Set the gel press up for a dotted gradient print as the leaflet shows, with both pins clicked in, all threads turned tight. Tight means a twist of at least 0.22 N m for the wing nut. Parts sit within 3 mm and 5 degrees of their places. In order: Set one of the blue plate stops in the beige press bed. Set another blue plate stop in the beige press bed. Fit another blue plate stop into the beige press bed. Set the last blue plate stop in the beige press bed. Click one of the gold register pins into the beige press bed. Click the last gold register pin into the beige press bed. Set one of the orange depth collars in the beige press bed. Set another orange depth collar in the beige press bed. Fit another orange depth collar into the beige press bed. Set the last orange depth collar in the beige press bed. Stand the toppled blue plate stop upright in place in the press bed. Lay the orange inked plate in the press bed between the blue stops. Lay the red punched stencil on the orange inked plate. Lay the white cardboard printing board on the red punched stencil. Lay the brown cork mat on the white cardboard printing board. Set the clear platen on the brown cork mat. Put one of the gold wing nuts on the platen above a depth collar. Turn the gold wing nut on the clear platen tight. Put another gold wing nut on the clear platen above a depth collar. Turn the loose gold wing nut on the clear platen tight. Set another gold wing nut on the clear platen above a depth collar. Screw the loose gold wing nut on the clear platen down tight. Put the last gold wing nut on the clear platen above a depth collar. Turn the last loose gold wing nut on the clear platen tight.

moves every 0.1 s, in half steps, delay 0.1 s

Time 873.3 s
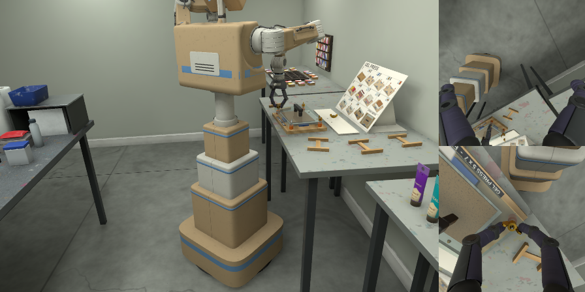C524 R572642680500600499432501573022t500481646i500519647e607545650 L487582792500600500555500584126t500601627i500397629e444506760

R500498497501610499500
R500498497500612500500
R500496497501608501500
R500480497e501480499
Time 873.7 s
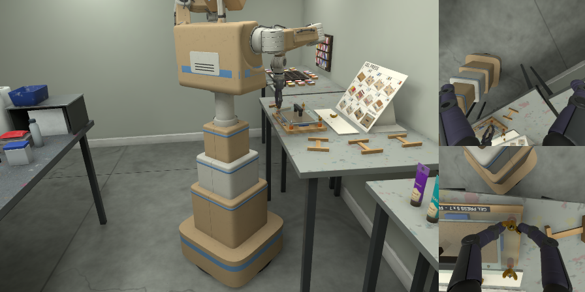C524 R572642680500600499502501600021t500481646i500519647e608548649 L487582792500600500555500584126t500601627i500397629e444506760

R500462497501504499500e496446504
R500464497500446500500i500498499
R498482496500408500500i500499499
R500494497500390500500t500500501i500501500
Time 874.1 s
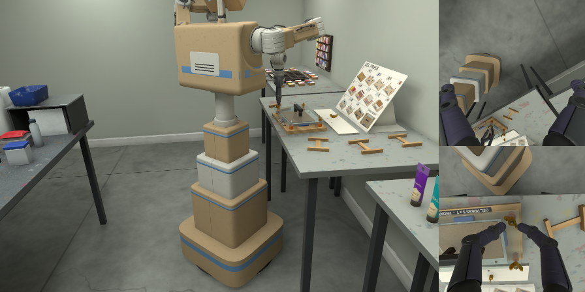C524 R572636680500600500497500600019t500482646i500517647e607542649 L487582792500600500555500584126t500601627i500397629e444506760

R500498497500386500500t500499500
R500498497500388500500
R500498497500384500500
R500498497500386500500
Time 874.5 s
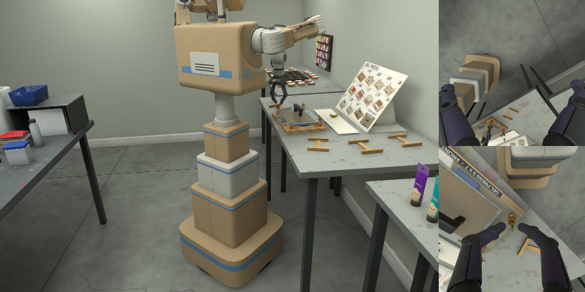C524 R572636680500600500425500566021t500481646i500518647e607540650 L487582792500600500555500584126t500601627i500397629e444506760

R500498497500388500500
R500496497500384500500
R500498497500384500500e492482506
R498498496500386500500
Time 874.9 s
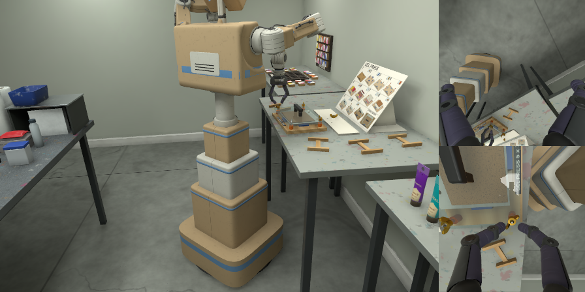C524 R572636680500600500400500492021t500481646i500518647e606537650 L487582792500600500555500584126t500601627i500397629e444506760

R500498497500384500500
R500498497500384500500
R500498497501386499500e489480506
R500496497501386499500
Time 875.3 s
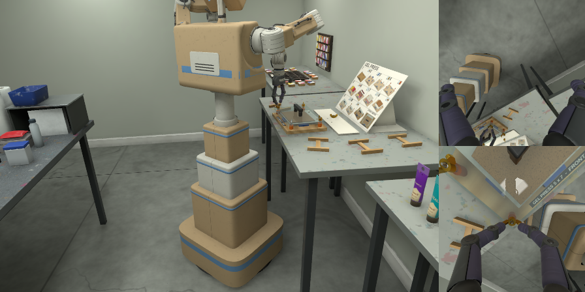C524 R572636680500600500438500422021t500481646i500518647e605534651 L487582792500600500555500584126t500601627i500397629e444506760

R500498497500388500500
R500514497500408500500
R500536497500440500500
R500532497500502500500
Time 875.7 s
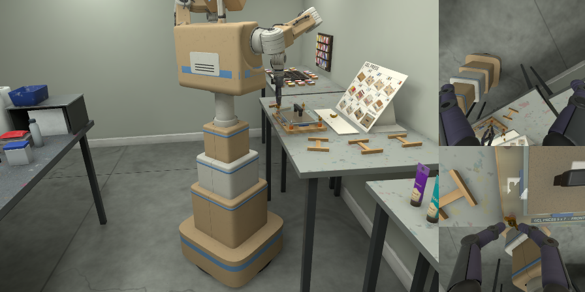C524 R572638680500600500503500400021t500481646i500518647e603532652 L487582792500600500555500584126t500601627i500397629e444506760

R500514497500566500500e503522503
R498500496500602500500e510516495
R500498497503612500500
R500498497501610499500
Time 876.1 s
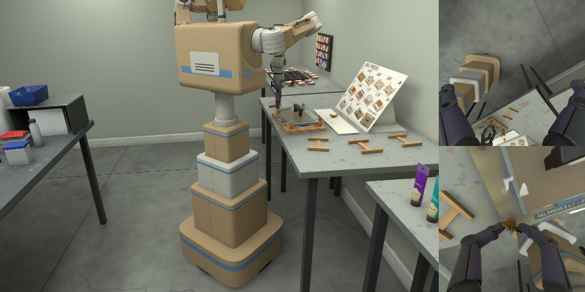C524 R572642680500600500459500409022t500480646i500519647e603536653 L487582792500600500555500584126t500601627i500397629e444506760

R500498497500612500500e507514495
R500498497500614500500t500501501
R500498497500612500500
R500498497500612500500
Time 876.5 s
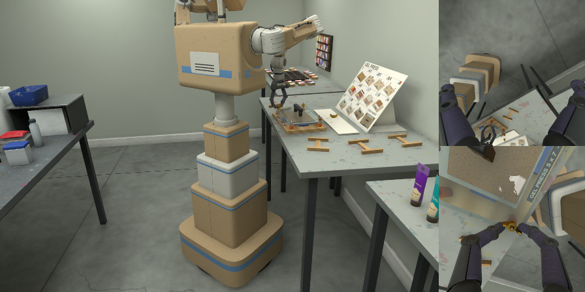C524 R572642680500600500406500466022t500480646i500519647e605540652 L487582792500600500555500584126t500601627i500397629e444506760

R500498497500610500500t500501500
R500498497501610499500i500499499e506514497
R500498497501610499500t500501499
R500498497500614500500e504506498
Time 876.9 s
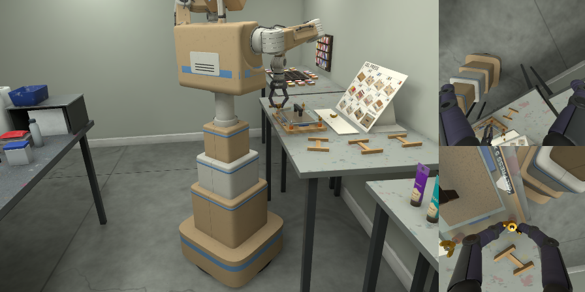C524 R572642680501600500409501542022t500481647i500519647e606544651 L487582792500600500555500584126t500601627i500397629e444506760

R500498497501612501500t500501499
R500496497501612501500e506506497
R500496497500612500500i500498500
R500498497500610500500
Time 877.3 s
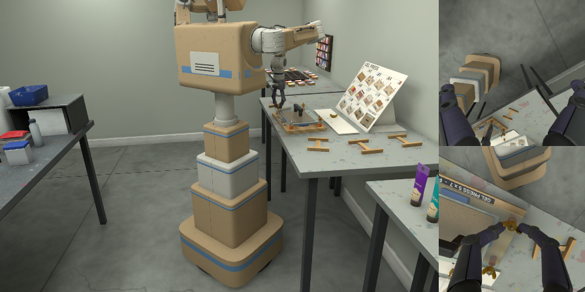C524 R572642680500600500465500594022t500481646i500519646e607546650 L487582792500600500555500584126t500601627i500397629e444506760

R500498497500610500500
R500480497
R500462497501506499500e500466500
R500464497501482499500e499458501
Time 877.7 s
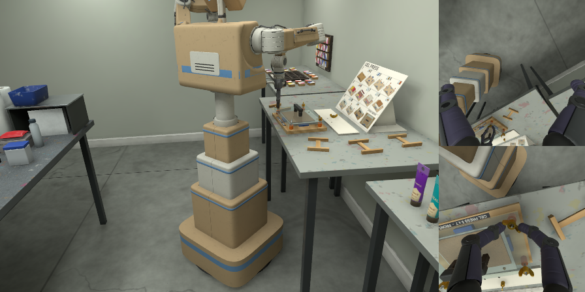C524 R572639680500600500522500598021t500481646i500519647e608548649 L487582792500600500555500584126t500601627i500397629e444506760

R498482496500488500500
R498494496i500501500
Rt500499500i500501500
R501498499500496500500
